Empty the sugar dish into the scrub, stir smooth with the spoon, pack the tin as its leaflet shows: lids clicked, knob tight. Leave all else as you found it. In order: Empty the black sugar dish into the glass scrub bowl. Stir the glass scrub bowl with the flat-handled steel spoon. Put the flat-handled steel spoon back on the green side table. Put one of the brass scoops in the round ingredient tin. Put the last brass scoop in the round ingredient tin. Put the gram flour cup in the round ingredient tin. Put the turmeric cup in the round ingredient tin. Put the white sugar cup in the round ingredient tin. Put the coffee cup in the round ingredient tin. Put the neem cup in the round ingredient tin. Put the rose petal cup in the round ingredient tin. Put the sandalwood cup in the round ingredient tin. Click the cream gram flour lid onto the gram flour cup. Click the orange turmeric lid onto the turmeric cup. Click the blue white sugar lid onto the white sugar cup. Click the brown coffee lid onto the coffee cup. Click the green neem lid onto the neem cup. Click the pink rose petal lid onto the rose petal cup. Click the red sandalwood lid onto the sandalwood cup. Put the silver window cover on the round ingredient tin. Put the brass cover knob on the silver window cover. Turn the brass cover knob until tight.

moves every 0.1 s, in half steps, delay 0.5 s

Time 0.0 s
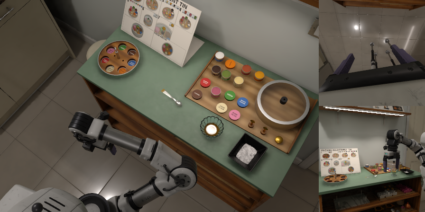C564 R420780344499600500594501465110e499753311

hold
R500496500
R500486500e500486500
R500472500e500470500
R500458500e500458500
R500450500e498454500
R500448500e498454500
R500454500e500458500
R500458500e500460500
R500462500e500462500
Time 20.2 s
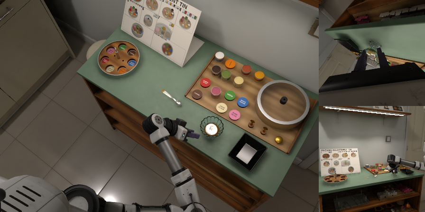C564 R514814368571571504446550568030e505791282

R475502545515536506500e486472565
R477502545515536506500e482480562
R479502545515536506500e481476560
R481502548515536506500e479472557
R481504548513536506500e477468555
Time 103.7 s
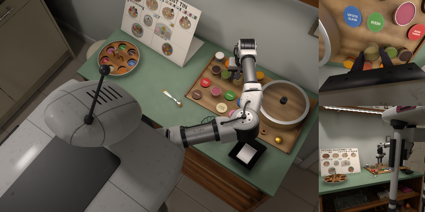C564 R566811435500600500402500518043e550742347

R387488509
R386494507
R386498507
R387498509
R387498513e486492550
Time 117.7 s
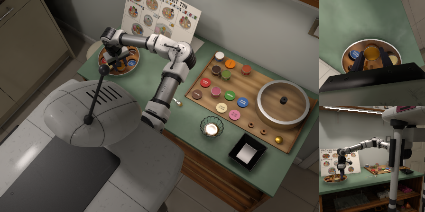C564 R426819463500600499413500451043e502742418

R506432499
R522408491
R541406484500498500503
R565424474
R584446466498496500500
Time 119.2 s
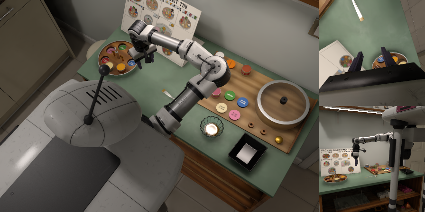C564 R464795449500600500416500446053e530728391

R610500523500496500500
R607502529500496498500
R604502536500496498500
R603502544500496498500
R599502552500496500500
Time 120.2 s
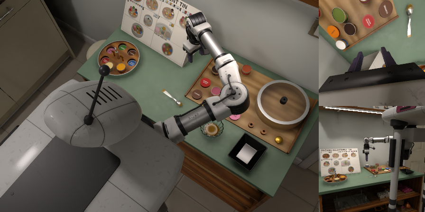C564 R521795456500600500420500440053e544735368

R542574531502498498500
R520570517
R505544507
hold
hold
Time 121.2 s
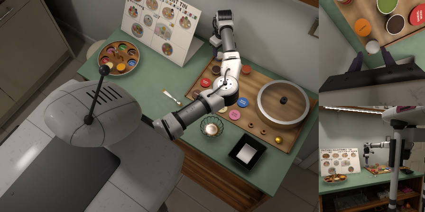C564 R549813473500600500423501436053e539749383

R498534498
R500524500500500500500
hold
hold
R500500500500500500478
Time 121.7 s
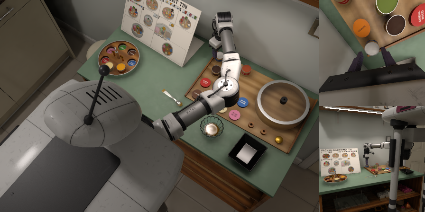C564 R548816472500600500423501436053e540750383

hold
hold
hold
hold
hold
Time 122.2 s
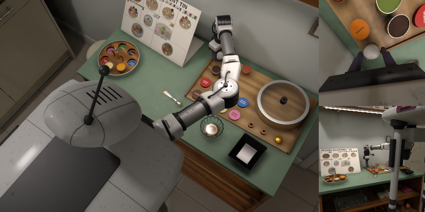C564 R548820472500600500423500436053e540752383

R500494500
R496464499
R491430495
R472412482
R452414470
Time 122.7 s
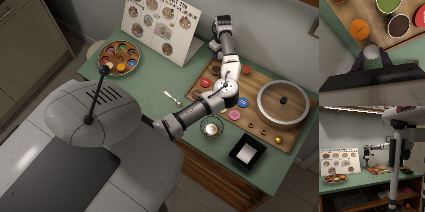C564 R548820472500600500423500436043e540752383

R429430459
R417450449
R408470443
R404484443
R401494444
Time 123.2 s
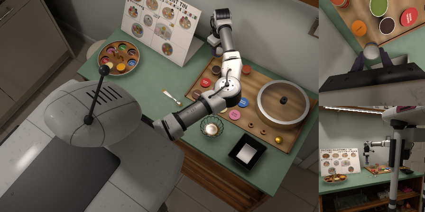C564 R544806470500600500423500436043e541746381

R399498448500500502500
R395500458
R389500469
R387500483
R387500495
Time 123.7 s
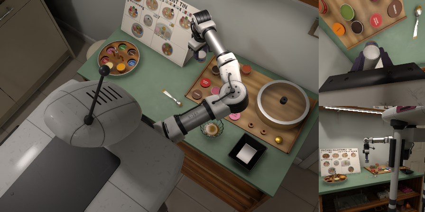C564 R521796457501600500423501436043e544736370

R389500509
R391500522
R393500536
R398502545
R401504552
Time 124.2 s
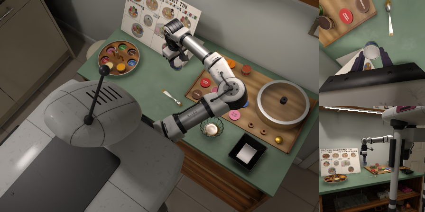C564 R493796449500600500423500436043e542732371

R403508554
R404518556
R409530555
R422550547
R438568537
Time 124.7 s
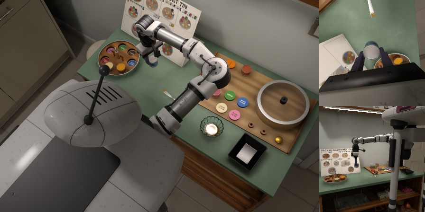C564 R465796457500600499423499436043e530731391

R462574523
R482566509
R495538503502500500500
R500514500
R500500500
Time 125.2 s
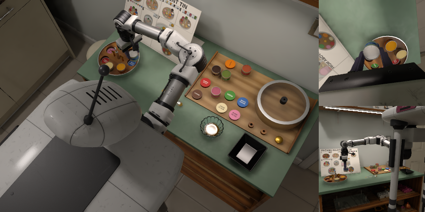C564 R442805470500600499423499436043e511736411

hold
hold
R500504498
R501510496
R501516496
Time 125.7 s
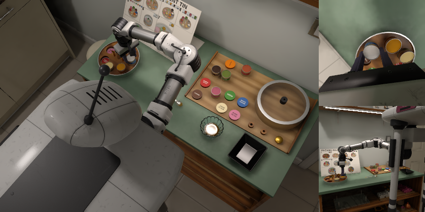C564 R439816473500600500423500436043e506743415

R502518498
R502526498
R503532496498500500510
R503528494498500500506
R503520494
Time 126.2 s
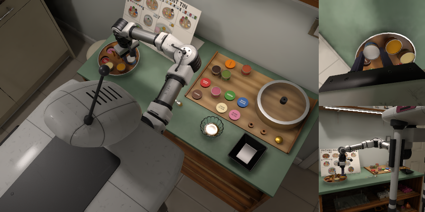C564 R439817472500600500423500436043e507743415

hold
hold
hold
R500492500
R506468499
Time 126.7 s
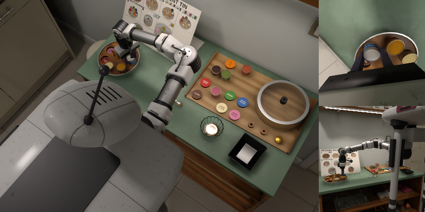C564 R438819473499600501423500436043e507744415

R517442495500498500503
R547438483
R578452469500496500500e564478451
R595472462498496500500
R599484461498496500500
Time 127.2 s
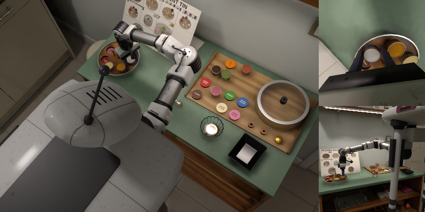C564 R439820472500600500423500436050e507745415

R601494463500494500500
R601498463500494500500
R602500465498496500500
R604500467498496500500
R606500472500494500500
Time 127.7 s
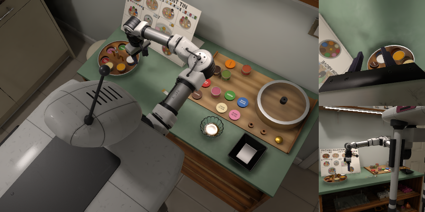C564 R456808465500600500425500434053e519739406

R607500476500494500500
R608500482498496500500
R607502486498496500500
R606502492500494500500
R608500494500494498500
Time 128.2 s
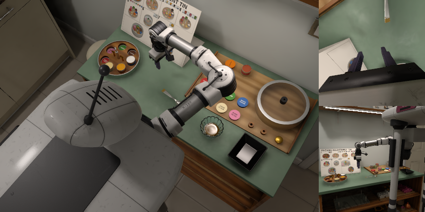C564 R483807456500600500428500431053e535737387

R610500497500496498500
R609504499500496500500
R607508500500496500500
R601514499498496500500
R579522500500496498500
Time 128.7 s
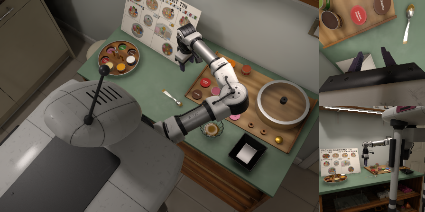C564 R511807452499600500432500427053e544738370

R555526500500496498500
R526518500
hold
R500500500
hold
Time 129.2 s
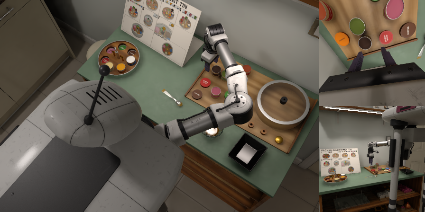C564 R539809451499600499435499424053e547741362

R500502500
R498516502
R493530503500502500500
R493536503
R498534502
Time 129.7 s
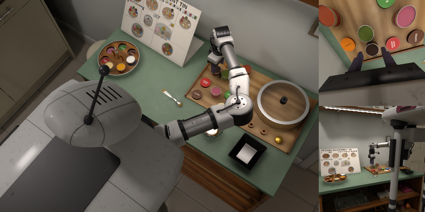C564 R544812451500600500436500423053e548744362

R500522500
hold
hold
R500498500500500500478
hold
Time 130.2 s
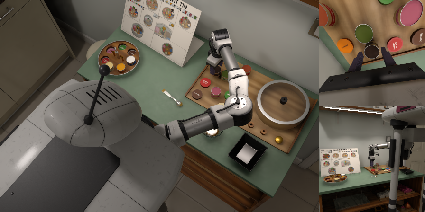C564 R543818452500600500435500424053e548746363

R500500500
hold
hold
hold
R498494500
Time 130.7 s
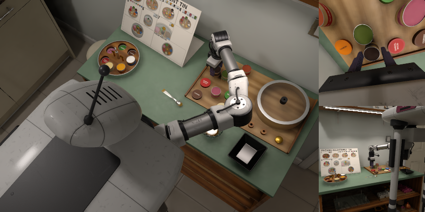C564 R543820452500600500435500424053e548747363

R490466500500498500500
R477436505500496500500
R446430508500490500500
R415444513500484500500
R394466516500480500500
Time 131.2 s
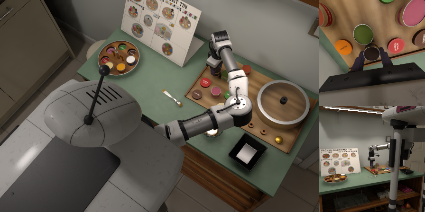C564 R543820452500600500435500424043e548747363

R388480517500480502500
R386492519500480502500
R387496521500480500500
R387498523500480500500
R387500527500478500500
